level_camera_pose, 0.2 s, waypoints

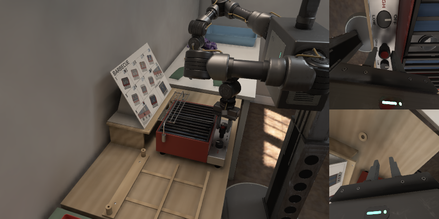R 184 668 1423, 0 100 0, 92 0 40, 29. L 290 736 1006, 0 100 0, -84 0 54, 39. Base. Camera 859, 1 53 85, 100 -2 0
R546667606500600500592500540029 L572684502500600500416500554039 B500500500

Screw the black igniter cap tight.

L573684502500600500412500547020
